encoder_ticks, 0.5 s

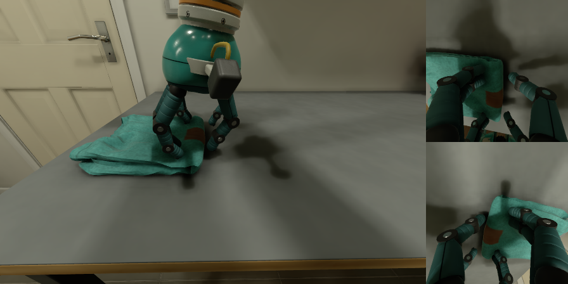R joints 149 29 -127 118 -76 27 173, 383 29 39, 8 16 -98, -32 94 13, 40, tips 0 -30 145, 12 28 146, -12 28 146. L joints 113 35 -88 87 -86 86 -15, 501 30 37, -2 16 -99, -1 -99 -16, 40, tips 0 29 146, 12 -28 147, -12 -29 147. Torso joints 410. Base. Head 0 32. Camera 189 0 161, 85 0 -52, 0 -100 0
3746,2380,599,3392,1180,2359,4021,40,0,-30,145,12,28,146,-12,28,146,3337,2449,1048,3032,1064,3027,1872,40,0,29,146,12,-28,147,-12,-29,147,410,0,0,2048,2048,2407

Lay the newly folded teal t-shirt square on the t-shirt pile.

3749,2364,585,3387,1180,2340,4024,41,0,-30,145,12,28,146,-12,28,146,3331,2448,1044,3032,1058,3021,1872,41,0,29,146,12,-28,147,-12,-29,147,410,0,0,2048,2047,2405
